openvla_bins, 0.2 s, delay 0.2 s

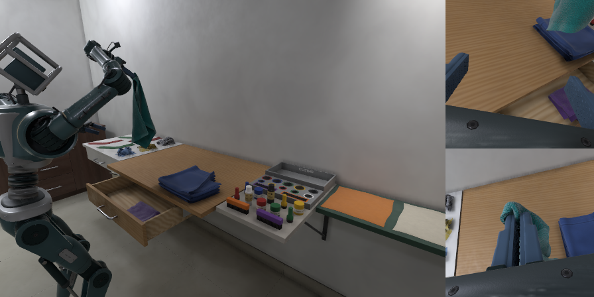R -479 -386 1227, 56 34 76, 75 18 -63, 4. L -748 -109 1425, 92 31 24, 15 28 -95, 110. Base. Camera 1403, -1 -96 -29

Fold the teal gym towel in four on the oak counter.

128 128 128 128 128 128 0 128 128 128 128 128 128 254 132 145 128
